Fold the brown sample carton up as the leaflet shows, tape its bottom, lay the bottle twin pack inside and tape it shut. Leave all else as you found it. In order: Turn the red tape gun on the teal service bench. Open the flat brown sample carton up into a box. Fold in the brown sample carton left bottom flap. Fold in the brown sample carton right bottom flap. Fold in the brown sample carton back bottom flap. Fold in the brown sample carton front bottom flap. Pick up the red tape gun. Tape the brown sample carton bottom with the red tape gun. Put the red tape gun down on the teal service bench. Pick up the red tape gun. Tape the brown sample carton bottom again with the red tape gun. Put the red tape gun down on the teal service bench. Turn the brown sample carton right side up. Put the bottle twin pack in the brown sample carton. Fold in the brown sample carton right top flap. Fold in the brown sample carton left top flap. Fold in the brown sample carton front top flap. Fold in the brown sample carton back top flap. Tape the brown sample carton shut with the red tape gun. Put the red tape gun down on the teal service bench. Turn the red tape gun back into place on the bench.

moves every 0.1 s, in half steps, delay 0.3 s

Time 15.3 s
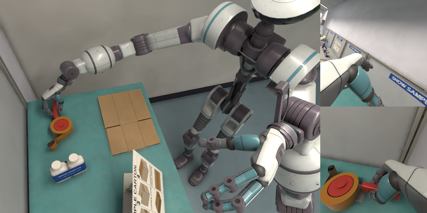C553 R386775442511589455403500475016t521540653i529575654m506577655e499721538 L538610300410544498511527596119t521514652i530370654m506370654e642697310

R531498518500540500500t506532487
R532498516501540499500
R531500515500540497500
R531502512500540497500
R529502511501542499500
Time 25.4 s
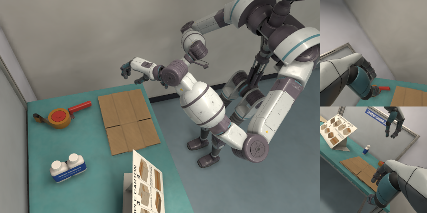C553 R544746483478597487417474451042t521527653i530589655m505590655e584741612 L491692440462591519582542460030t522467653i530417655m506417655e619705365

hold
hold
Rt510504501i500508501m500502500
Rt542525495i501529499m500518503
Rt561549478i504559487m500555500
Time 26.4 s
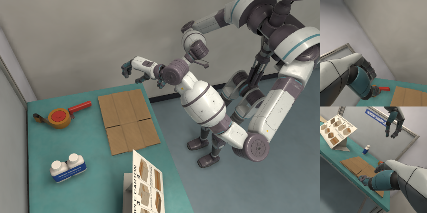C553 R545746484478597487417474451053t586574632i534649643m505646655e584741612 L491691440462591519581542460030t522467653i530417655m506417655e619705365

Rt495494509i502491508m500459523
Rt488485518i503475519m501394510
Rt478477520i502470521m501378456
Rt474481513i501478513m501421426
Rt481488505i500487507
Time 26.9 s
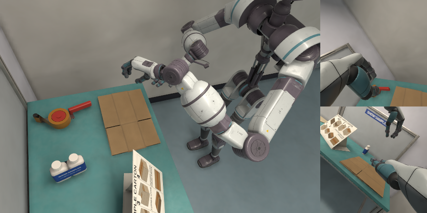C553 R545746484478597487417474451026t576624596i538669628m506670642e584740613 L491691441462591519581542460030t522467653i530417655m506417655e619705365

Rt490494501
Rt496496502m500500494
R500502500t500497501 L500502500
R499532501 L499536501
R496574504t500499500 L497582503
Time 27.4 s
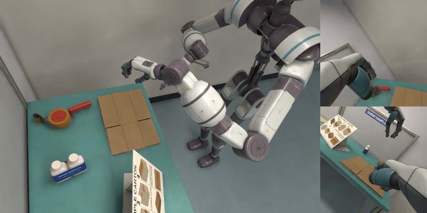C553 R545746484478597487417474451000t545599616i540637649m508550582e584740613 L491691441462591519581542460030t522467653i530417655m506417655e619705365

R496604507500502500500 L497618503
R494606508e546508528 L498620504
R497576506e531502521 L498618504
R500536503 L497622506500502500500
R500508500 L496622504
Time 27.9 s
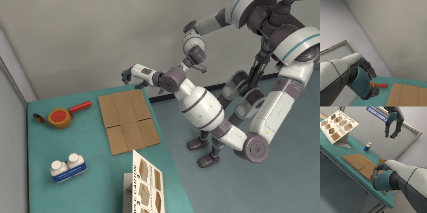C553 R544759485478597487416475451000t544596617i540637650m507550580e590742616 L491706441463591519582542460030t522467653i530417655m506417655e623712367

L497622503
L497622503
L497620506
L498584504
L499538501
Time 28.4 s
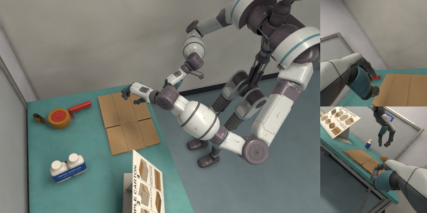C553 R544769485478597487416474451000t544596617i540637650m507550580e594743618 L490737442463591519581542459030t522467653i530417655m506417655e630725371

L499504499
hold
hold
hold
R482526492497500503500 L471530513496510496500
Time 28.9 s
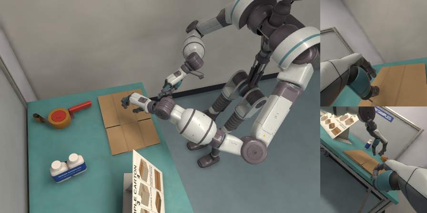C553 R544768485477597487417474452000t544596617i540637650m507550580e594742618 L489754443462591519581542459030t522467653i530417655m506417655e633731375

R465554484494500508500 L440560527495518491500
R454572480494498511500 L421576536493520487500
R454570480494498511500e514516489 L426572532493518487500
R464562485494498508500 L446562524495514491500
R475552488 L471554513496508496500
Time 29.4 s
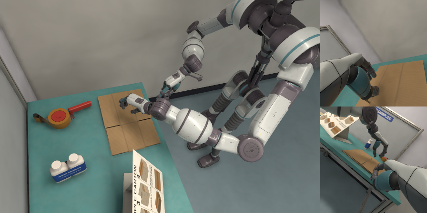C553 R541774484475596486417471452000t544596617i540637650m507550580e596744618 L484760445466592519580539453030t522467653i530417655m506417655e626729378

R489532494497500503500 L491532505
hold
R499504499 L499520501500500500500t499503501
Lt500505501
Lt500506502
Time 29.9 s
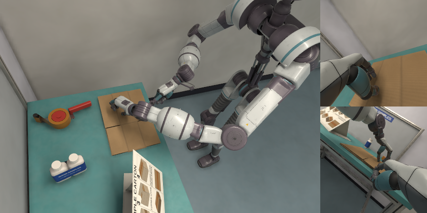C553 R532788480470594482420465452000t544596617i540637650m507550580e598747614 L472773450475595518577531444028t522465653i530417655m506417655e612726388

L499518501
Lt500506502
R493498498i500500499 Lt500507502
R490498498
Ri500499500 Lt500508502
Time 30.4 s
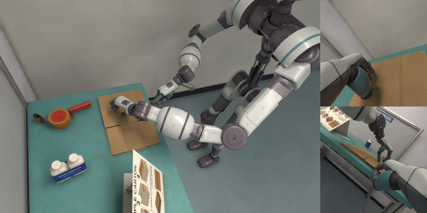C553 R533788480469593482420464452000t544596617i540637650m507550580e599748615 L473773450476595518577530443027t521464653i530417655m506417655e611726388

Lt500508501
Lt500509501
hold
R496498498 L503520500t500509502
R494494497 L507518499t500510502
R490492496 L510518499
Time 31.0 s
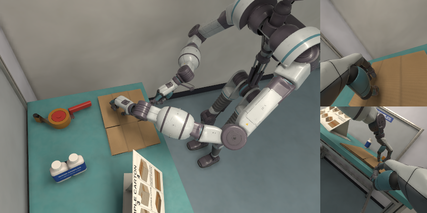C553 R532788480469593482420464452000t544596617i540636649m507550580e599748614 L472773451476595518577530443028t521465653i530417655m506417655e611726388

R480494491 L508518500t501512502
R478492491 Lt502513502
R483484494 Lt503515503
R489476497499500501500
R490472498497500506500i500506498e491492505 Lt503517503
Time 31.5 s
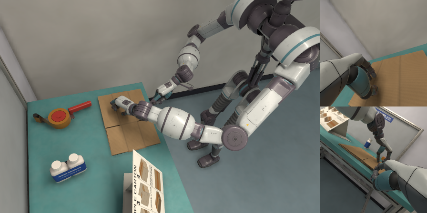C553 R530787479469593482420464452000t544596617i540633650m507550580e597748613 L473773451475595518576531443026t519463652i530417655m506417655e612726387

R486470497494500508500i500509497 Lt504517503
R480468494494500511500i500510497 Lt504518502
R473468492493502513500i500512496 Lt505519502
R464474488490502515500i500513496
R457482486490502515500i500512496 Lt505518502
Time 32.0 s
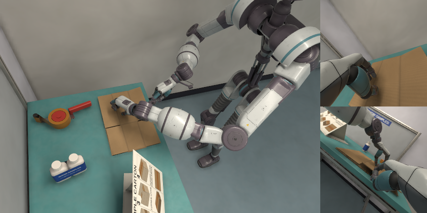C553 R528781478466592479422460452000t544596617i540627652m507550580e595746614 L473773451475595518576531443027t520464653i530417655m506417655e612727387

R454492483491502514500i500513495 Lt505517502
R452496485493502513500i500514495 L504520499
R455498485493502510500i500513495e496510482
R458500485494502508500e493508481
R459500486494502508500i500506497
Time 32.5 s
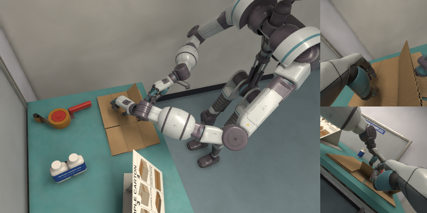C553 R519775475455585473428447456000t544596617i540635650m507550580e597748612 L473773451475595518576531443031t521467653i530417655m506417655e612726387

R485500495i500504498
R536494512500500500500i500503498
R576484527i500503498e536494541 L501510504
R590478533503500497500i500502499e540490545 L491490511t503516503
R578472530i500496502e534490539 L490466515501496501500
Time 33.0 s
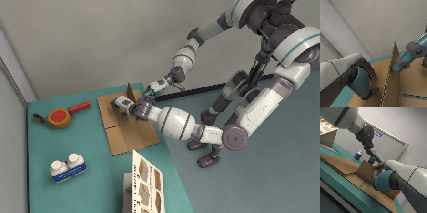C553 R512775472449581470431441458000t544596617i540641648m507550580e596750608 L473773450475595518576531443030t522467653i530417655m506417655e612726387

R560462526500502500500i500493503e527488532 L498444513503492506500t502509501
R543460525499504501500e519488529 L524442502505488511500t498492499
R525456523497504503500i500497501 L563456487509482519500t497486498
R509456521498506504500 L593472475512476522500t497488498
R501452521497506506500 L603472472512474524500t499493499
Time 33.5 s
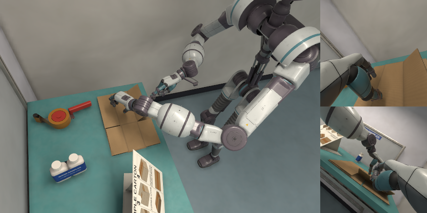C553 R531767480450581470430442458000t544596617i540638649m507550580e605748618 L472764453472594518578533446045t525482656i530417655m506417655e611725387

R498454521497506506500 L600472474512474524500
R498460524497506506500e500488514 L597478477511474523500
R498464521498506507500e501490513 L591482483512474522500
R495470518498506507500 L581490489514474520500
R495478515497504508500 L571502496515472519500
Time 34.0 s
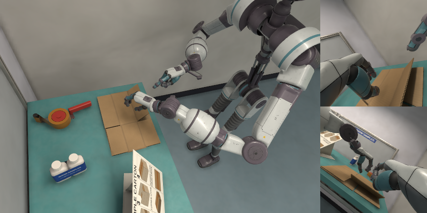C553 R533754485445578470431438463000t544596617i540637649m507550580e607745623 L494755447451585519578553467031t522468654i530417655m506417655e639739379

R494488514497504508500 L561514506517472517500
R491494514496504510500 L555518511518470519500
R490492512496506510500 L552520514517470517500
R490494512496504510500 L553524513517470517500
R491494511496504510500 L552520511517470517500
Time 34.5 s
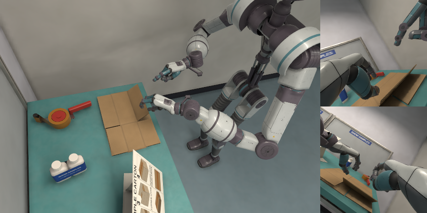C553 R531747490439573470434432468000t544596617i540637649m507550580e609743626 L512753446433573517573568493030t522467654i530417655m506417655e670760397

R493496510497504508500 L545520510515474513500
L525512506
L507506502503494503500
R497504497 L500504497
hold
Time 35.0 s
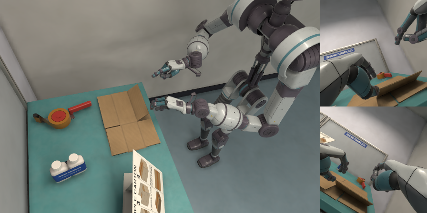C553 R529745493433567470439426473000t544596617i540637649m507550580e613744627 L524756448421561510562576520030t522467654i530417655m506417655e692773439

hold
hold
R503500503
R503500503 L500502500
hold
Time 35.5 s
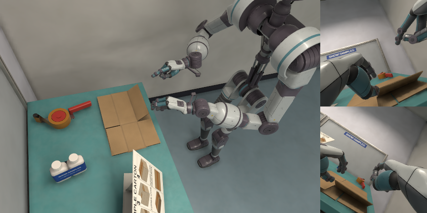C553 R528745492432567470439426473000t544596617i540637649m507550580e614745626 L524757448421560509561577521030t522467654i530417655m506417655e694774444

hold
L501500501
hold
Rt500498502i499499501m500500501
Rt499483518i497498502m500498513
Rt493450535i494496503m500511545
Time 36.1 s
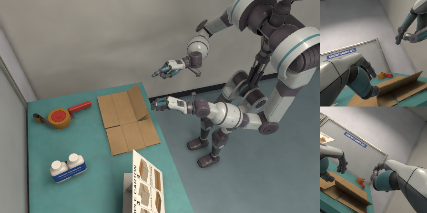C553 R529745493432567470439426473000t544596617i540637649m507550580e614744627 L524757448421560509561577521030t522467654i530417655m506417655e694774444

Rt485419534i492494503m499546566
Rt483415516i493495503m502571555
Rt485444500m500558525
Rt491470494m497531504
Rm498518499
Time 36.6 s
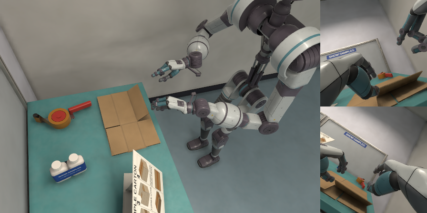C553 R529745493432567470439426473030t537547653i534633652m508562629e614744627 L524757449421560509561577521030t522467654i530417655m506417655e694774444

Rm499512500
hold
Rt500499500
hold
hold
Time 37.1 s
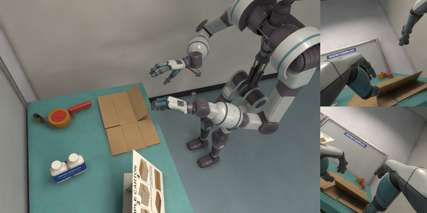C553 R529745493432567470439426473119t522487652i530628654m506629654e614744627 L524757449421560509561577521030t522467654i530417655m506417655e694774444

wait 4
R494496497500502503500t500508502i500497501m500497500 L490536510
R487490495498502504500t500512502i500494501m500494500 L480570516
R485488495t500513501i500491500m500491500 L470578515500498500500
R483486494500500503500t500511500i500491499m500490500 L463556508
R483486494500502503500t500510499i500491499m500490500e485502490 L456532497
R485486493498502504500t500510500i500491500m500490500e488504490 L455514488t500498500i500502500m500501500
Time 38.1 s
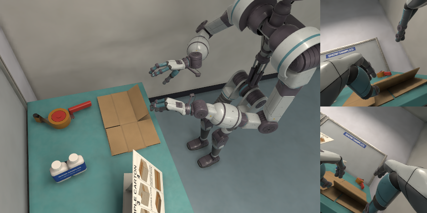C553 R528744492431566470440425473112t522493653i530625655m506627654e614745626 L522764450421560509561576521030t522467654i530417655m506417655e693774447

R485486493498502504500t500510500i500490500m499489500e489504491 L466488491t500495500i500505500m500505500
R486490494500502503500t500511500i500490500m499489500 L484480501t499494500i500505500
R485484495498502504500t500511500i500489500m500489500 L494478506t499494500i500506500m500505500
R485484495t500510500i500489500m500490500 Lt500494500i500506500m500505500
R485486495498500504500t500508500i500489500m500490500 Lt500494500i500506500m500505500
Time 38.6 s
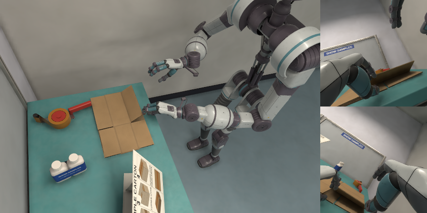C553 R523741491429564471441423474078t522511653i530608654m506611654e610746623 L512771450421560509561577521026t522465654i530419655m506419654e684774449

R483486494t500508500i500490500m500489500 Lt500494500i500506500m500505500
R483486494500502503500t500508500i500490500m500489500 Lt500494500i500506500m500505500
R483486494500502503500t500509500i500494500m500489500 Lt500494500i500506500m500505500
R486488494500502506500t500502500i500495500m500495500 Lt500494500i500506500m500505500
R486486494500502506500t500503500i500496500m500496500 Lm500505500
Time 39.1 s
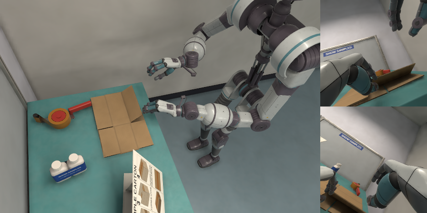C553 R519737490427561471444421476046t522526653i530591654m506593655e608747621 L511768450421560509561577521008t521456654i530428655m506427654e683774449

R485486495498502504500i500499500m500499500 Lt501491497i500507498m500503499
R483486494t500510498i500494499m500496499 L499494499500500497500t501490496i500507497m500503498
R483488494500502503500t500502500i500499500m500499500 L492468497504500490500t500495498i500504498m500501499
R485486495498502504500t500504499i500497499m500498499e485500490 L480436494508500482500t500496499
R485488495498502504500t500497501i500502501m500500501 L471416489509500475500t500497499i500503499m500499501e425494450
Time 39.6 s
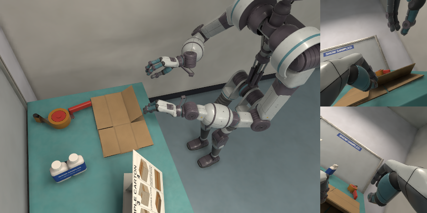C553 R515733488424559472446419477029t522533653i530582654m506583655e605749617 L511768450421560509561577521000t521449654i530434655m506435654e683774449

R483494494 L464414488509502469500t500497499e405484417
R482502492 L458416485511502465500t500498499i500503499e384470387
R482510492501500501500 L452416482512500464500e368458396
R483518494 L447424479514500462500t500497499e360444399
R485516495 L445430483511500465500e365432402
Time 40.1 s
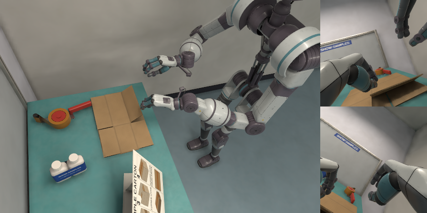C553 R511730487422556473448417478025t522536653i530581655m506581655e602749614 L506754449432572513573564525000t521448653i531434655m506435654e670773440

R483518497 L465454486506500478500e413448431
R483518494 Le467476471
R486520494
R486516494 L503496500500500500500
R483518494
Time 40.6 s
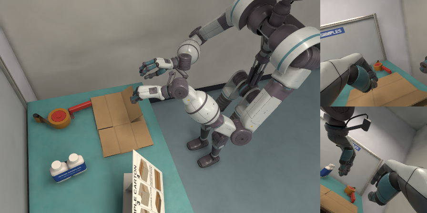C553 R506734485422556473448417478026t522535653i530582655m506581655e601750612 L495736445454587520587539530000t521449653i531434655m506435654e638760416

R482518495
R489512497
hold
hold
hold
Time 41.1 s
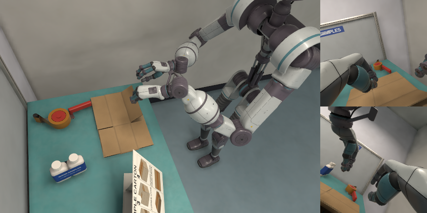C553 R502739484422556473448417478026t522535653i530582655m506581655e601752610 L495736445456587520588537531000t521449653i531434655m506435654e638759415

hold
hold
hold
hold
hold
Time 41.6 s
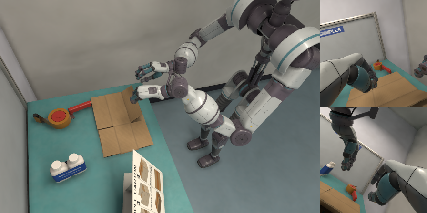C553 R502739484422556473448417478026t522535653i530582655m506581655e601752609 L495736445456587521588537530000t521449653i531435655m506435654e638759415

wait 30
L513516502498500510500
L525532503494500520500t500503500i500497500m500495500
L535544505492500524500t500513501i500485502m500487501
L534538504491500525500t501518500i501481500m500482500
L534540504491500525500t500517500i499484500m500486500
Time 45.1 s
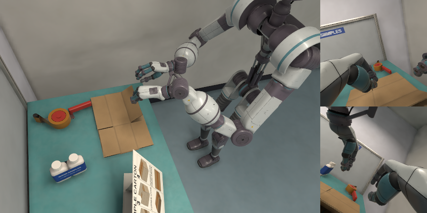C553 R501739484422556473448417478026t522535653i530582655m506581655e601752609 L496738445452586520586541530000t521449653i531434655m506435654e640760415

L531544504491500525500t500509500i499493499
L531544504492500524500t500504500i499498499m500497500
L532542505492500524500
L534542504491500525500
L532542502491500525500
